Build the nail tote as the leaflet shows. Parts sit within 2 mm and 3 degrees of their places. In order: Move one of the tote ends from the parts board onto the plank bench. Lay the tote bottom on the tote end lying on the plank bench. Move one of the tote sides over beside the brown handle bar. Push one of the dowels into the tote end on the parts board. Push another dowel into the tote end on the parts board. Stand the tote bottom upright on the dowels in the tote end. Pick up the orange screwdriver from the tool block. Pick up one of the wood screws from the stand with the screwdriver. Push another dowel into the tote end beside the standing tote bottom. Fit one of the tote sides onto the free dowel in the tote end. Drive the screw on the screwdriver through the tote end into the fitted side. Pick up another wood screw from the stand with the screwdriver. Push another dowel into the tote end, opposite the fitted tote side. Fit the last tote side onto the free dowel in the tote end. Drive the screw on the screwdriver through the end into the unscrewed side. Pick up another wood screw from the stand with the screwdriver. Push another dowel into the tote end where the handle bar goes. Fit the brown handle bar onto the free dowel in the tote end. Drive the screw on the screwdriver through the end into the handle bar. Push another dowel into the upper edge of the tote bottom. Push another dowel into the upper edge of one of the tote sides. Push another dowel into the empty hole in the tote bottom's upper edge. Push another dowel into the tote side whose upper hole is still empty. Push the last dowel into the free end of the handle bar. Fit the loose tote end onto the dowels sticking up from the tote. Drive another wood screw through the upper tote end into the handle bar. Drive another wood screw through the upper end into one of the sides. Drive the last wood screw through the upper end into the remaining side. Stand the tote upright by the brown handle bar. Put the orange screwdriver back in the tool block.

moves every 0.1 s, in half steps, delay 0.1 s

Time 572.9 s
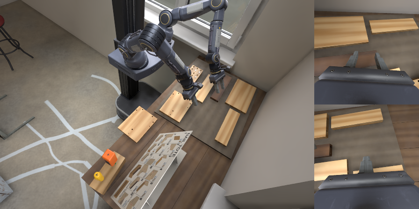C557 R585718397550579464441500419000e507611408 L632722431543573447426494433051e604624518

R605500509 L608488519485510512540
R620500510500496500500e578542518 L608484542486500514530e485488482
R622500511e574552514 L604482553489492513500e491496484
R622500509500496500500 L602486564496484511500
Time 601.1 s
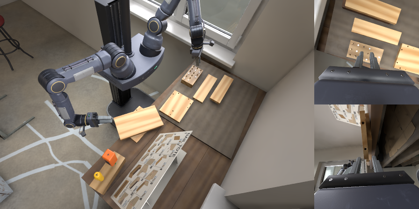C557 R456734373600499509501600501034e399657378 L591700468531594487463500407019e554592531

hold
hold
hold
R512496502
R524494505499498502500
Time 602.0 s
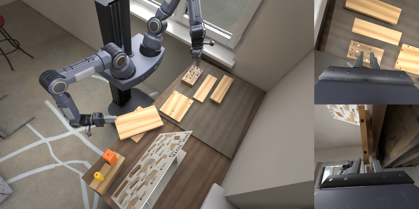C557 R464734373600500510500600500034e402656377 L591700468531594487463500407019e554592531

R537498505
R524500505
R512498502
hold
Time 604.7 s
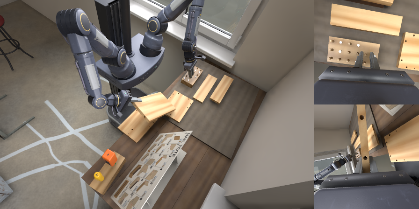C557 R499690381576555534454583468016e437594403 L584721459530594483451500413019e569601513

R571422522459478536500
R565432520458480533500
R562440517454482532500
R556448516451484529500
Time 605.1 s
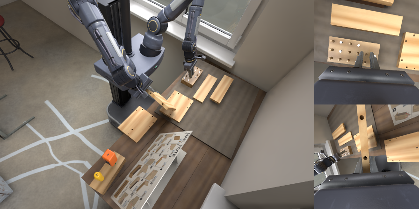C557 R512677385553581525441557442016e440587423 L584721459530594483451500413019e569601513

R551456519450484526500
R548460520451484522500
R540468519460486515500
R527476514474488507500
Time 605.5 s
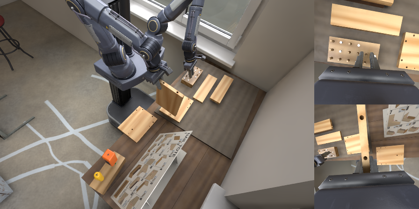C557 R525666389529596493442512420016e439587422 L584721459530594483451500413019e568601513

R512486509
R502494505496498499500
hold
R497498501
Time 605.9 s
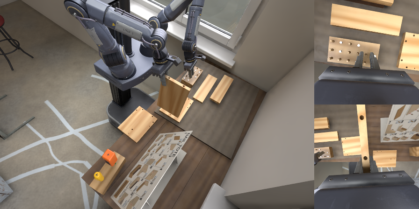C557 R529663390526595484446500416016e439588418 L584721459530594483451500413019e568600513

L499500502
L499506502
L499512502
L497518501
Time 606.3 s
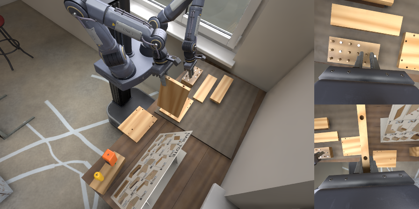C557 R529663390526595484446500416016e439588418 L584721459530594483451500413019e569601512

L497520501
L497518503
L499514502
hold
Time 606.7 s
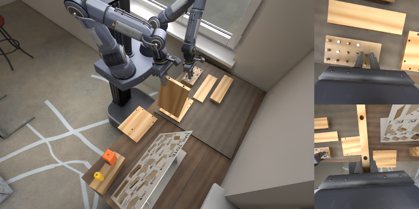C557 R529663390526595484446500416016e439588418 L584725460530594483451500413019e571603510

hold
hold
L499498502500500500481
hold
hold
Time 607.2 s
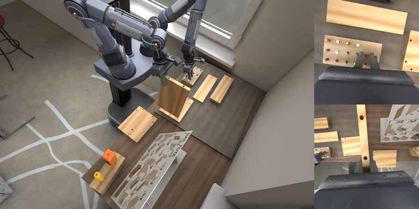C557 R529663390526595484446500416016e439588418 L584726460530594483451500413019e572604509

hold
hold
hold
hold
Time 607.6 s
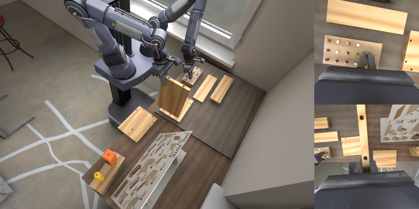C557 R529663390526595484446500416016e439588418 L584726460530594483451500413006e572604509

hold
hold
L497498501
L496498500
hold
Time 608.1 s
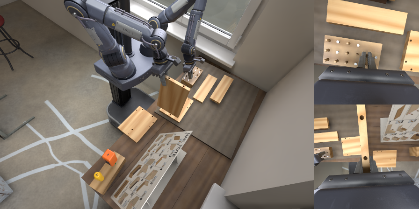C557 R529663390526595484446500416016e439588418 L584726460530594483451500413006e572604509

hold
L497492501
L497484501
L498468499
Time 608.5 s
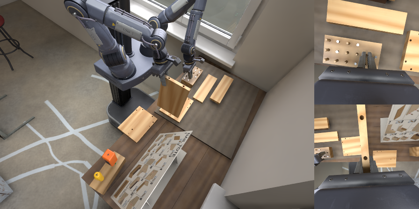C557 R529663390526595484446500416016e439588418 L584726460530594483451500413006e572603509

L498454493
L502440473499498497500
L504438450
L499450423501498498500
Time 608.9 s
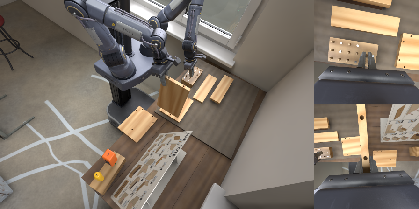C557 R529663390526595484446500416016e439588418 L584719458530594483451500413006e566599513

L491470403499498497500
L482496393499500497500
L478518394500502500500e526540412
L478538398499502502500
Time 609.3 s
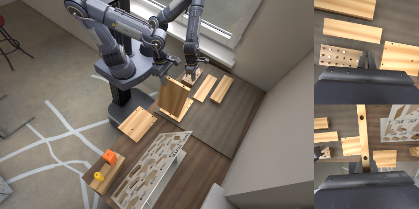C557 R529663390526595484446500416016e440588418 L583710442532593483453500412006e567601504

L483546408499502504500
L486550429
L489548455
L494538481
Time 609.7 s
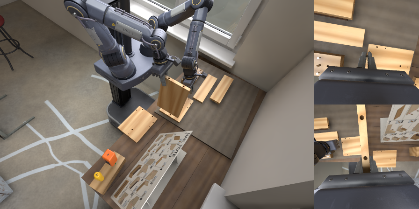C557 R529663390526595484446500416016e439588418 L579720420530594484452500412006e571611486

L498524495
L499510502
hold
hold
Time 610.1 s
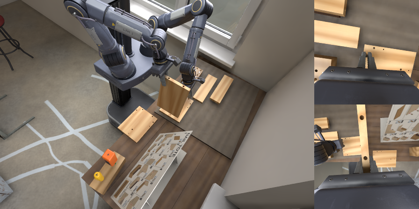C557 R529663390526595484446500416016e439588418 L578726417530594483452500413006e571615481

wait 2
L503502503
L502506505
L502508505
L501508503
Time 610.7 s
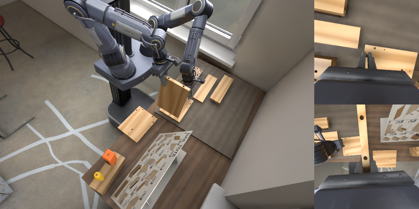C557 R529663390526595484446500416016e439588418 L579727417530594483451500413006e571615481

L501506503
L499506502
hold
hold
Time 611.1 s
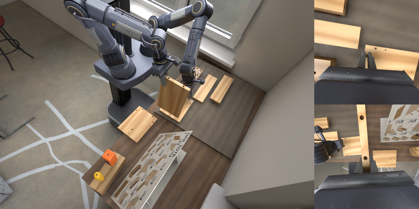C557 R529663390526595484446500416016e439588418 L579728417530594483451500413006e572616480

hold
L499506502
L499512502
hold
L499506502500500500512
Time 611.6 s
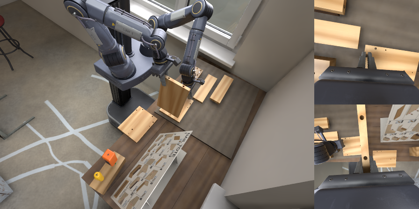C557 R529663390526595484446500416016e439588418 L579729417530594483451500413006e572616479

hold
L499504502
hold
hold
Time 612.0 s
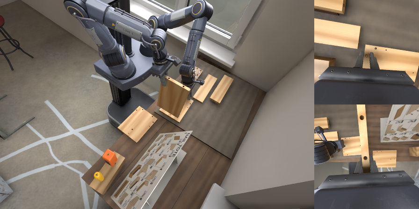C557 R529663390526595484446500416016e440588418 L579730417530594483452500413018e572616479

hold
L499496502
L499484502
L501474503
L505474508
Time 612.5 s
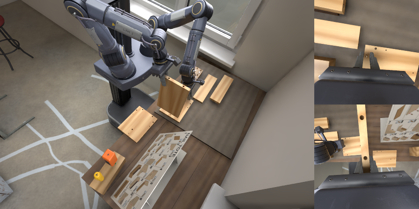C557 R529663390526595484446500416016e439588418 L579729417530594483451500413018e572616479

L510482512
L512494513
L513504511
L508514507
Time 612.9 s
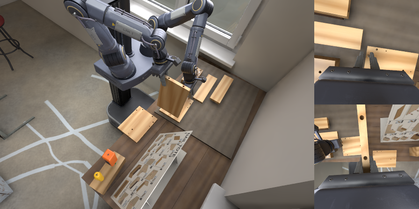C557 R529663390526595484446500416016e439588418 L581725419530594483451500413018e572614483

L503520503
L499524502
L501528503
L501524503
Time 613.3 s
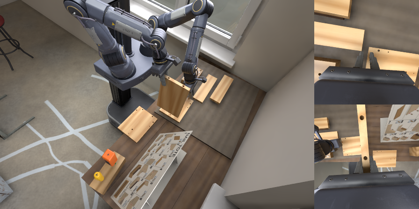C557 R528663391526595484446500416016e440588418 L582727420530594483451499413018e572615482

hold
hold
L499510502e507512498
L499498504e507504505
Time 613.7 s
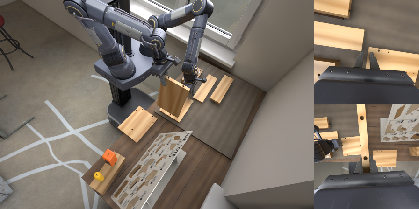C557 R528663391526595484446500416016e440588417 L582728420530594482451499413018e573615482

L499488504e502496507
L496478505
L491464518502502501500
L491454537503502503500
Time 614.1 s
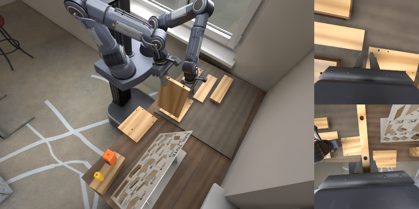C557 R529663390526595484446500416016e439588418 L582725420530594483451500413018e573614484

L491460569504504506500
L490470596505504508500
L489480615507506511500
L488484619506506513500
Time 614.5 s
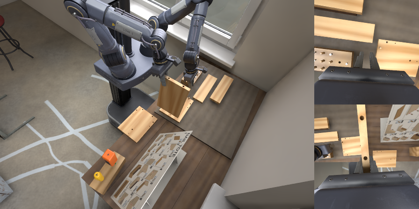C557 R529663390526595484446500416016e439588418 L580717435525596485449500414018e572607497

L488486619508506514500
L489492611507506511500
L491506588507506509500
L493522559
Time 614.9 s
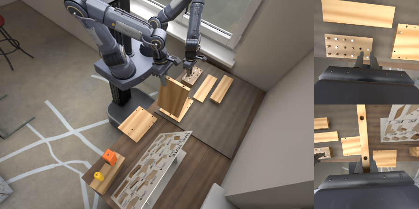C557 R529663390526595484446500416016e439588418 L578715459516598489445499416018e569600516

L495528530
L498526512502500501500
L497516501
hold
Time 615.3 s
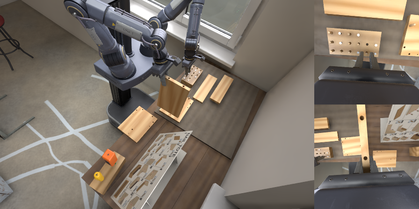C557 R529663390526595484446500416016e440588418 L577721464514599490444500417018e569601518

hold
hold
L500504500
L500510500e512510496
L497518501
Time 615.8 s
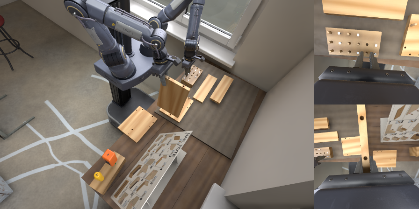C557 R529663390526595484446500416016e440588418 L577721464514598490444500417018e570601517

L497522501
L497518501
L499512502
L499506502
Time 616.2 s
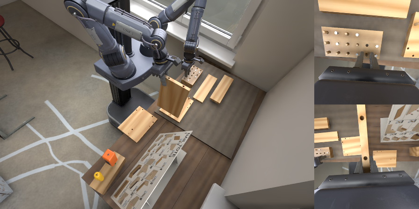C557 R529663390526595484446500416016e440588418 L577725464514599490444500417018e573604514

hold
hold
L497498501500500500482
hold
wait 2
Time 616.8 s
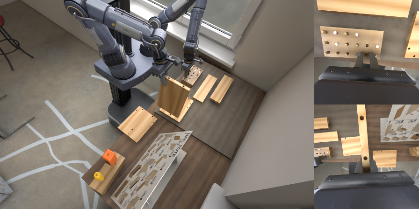C557 R529663390526595484446500416016e439588418 L577726464514599491444500417018e573604514

hold
hold
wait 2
L499492502
L498480499
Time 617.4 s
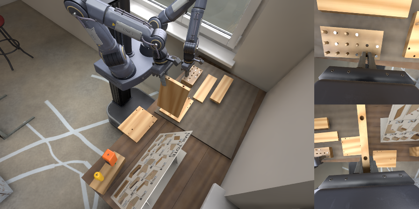C557 R529663390526595484446500416016e439588418 L577726464514599491444500417006e573604514

L497460497
L495444490
L490434464499498497500
L479438437
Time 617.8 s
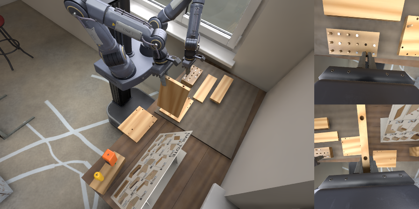C557 R529663391526595484446500416016e439588418 L577717462515598490444500417006e569601518

L465464410
L454496400
L451526396e524538396
L451542403499502502500
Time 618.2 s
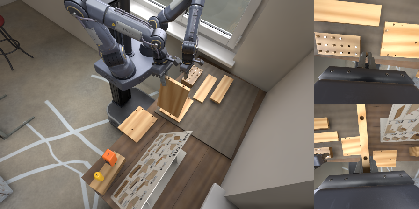C557 R529663390526595484446500416016e440588418 L569712443515598491445501417006e568601509

L458554423
L471554447
L486542475
L496528494
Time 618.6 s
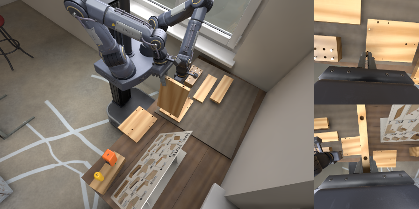C557 R529663390526595484446500416016e439588418 L562722429514599491444500417006e571610489

L499514502
hold
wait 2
L499500502
L499504504
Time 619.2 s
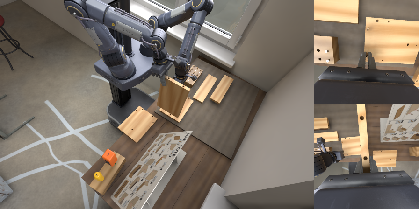C557 R529663390526595484446500416016e439588418 L562726428514598490444500417006e571612485

L499508504
L499508502
L499506502
L499506502
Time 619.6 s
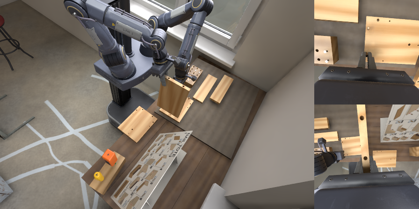C557 R529663390526595484446500416016e439588418 L562727428514598490444500417006e571612485

hold
hold
hold
L499506502
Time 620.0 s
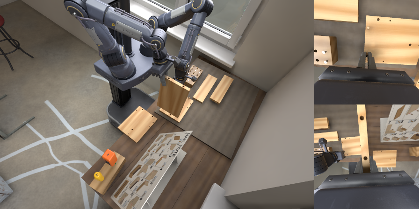C557 R529663390526595484446500416016e439588418 L562728428514598490444500417006e571613484

L499512502
hold
L499506502500500500512
L499504502
hold
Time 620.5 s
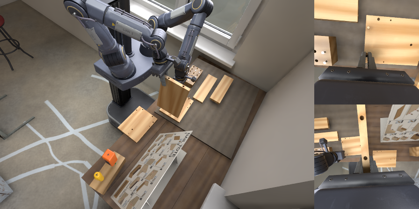C557 R528663390526595484446500416016e440588418 L562729428514598490444500417006e572613483

hold
hold
hold
L499496502
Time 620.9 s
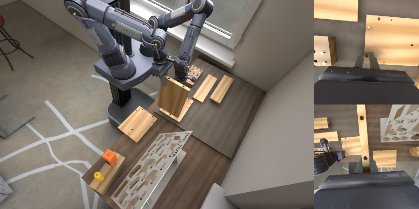C557 R529663390526595484446500416016e439588418 L562730428514598490444500417018e572614483

L499486502
L499476502
L505476508
L512484513
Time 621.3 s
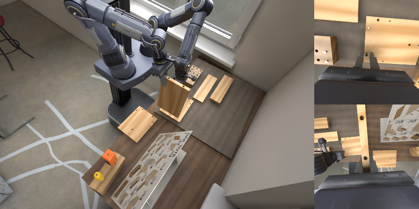C557 R529663390526595484446500416016e439588418 L562727428514598490444500417018e571612485

L514496514
L511506510
L506514507
L500520504
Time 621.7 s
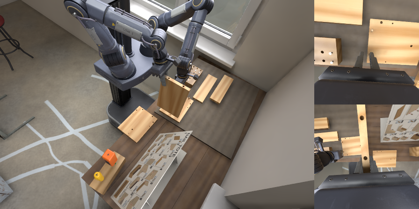C557 R529663390526595484446500416016e439588418 L565727430514598490444500417018e572611487

L499524502
L499528502
L499524502
hold
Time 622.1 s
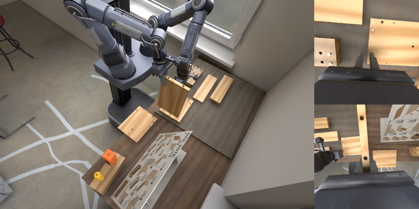C557 R528663391526595483446500416016e440588418 L565728430514598489444499417018e572612486

hold
L501510503
L499498502e506504502
L499488504e502498507
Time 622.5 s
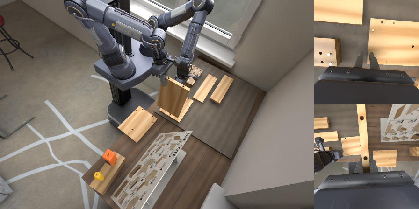C557 R529663390526595484446500416016e440588418 L565728430514598490444499417018e573612487

L498476506
L501458520
R500496504501498498500 L508446535499496497500
R512496515507494494500 L521446565497492497500
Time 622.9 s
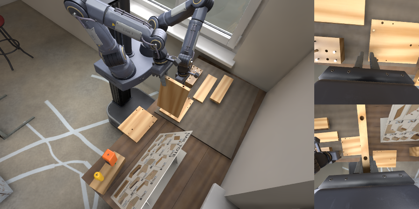C557 R529663390526595484446500416016e439588418 L565722433515598490444500417018e572610490

R527498531516488487500 L532452593498490495500
R551502557528482481500 L539458608498490495500
R571508578536476479500e523526410 L540460611498490495500
R588510586534478483500e545542378 L541462609498490495500
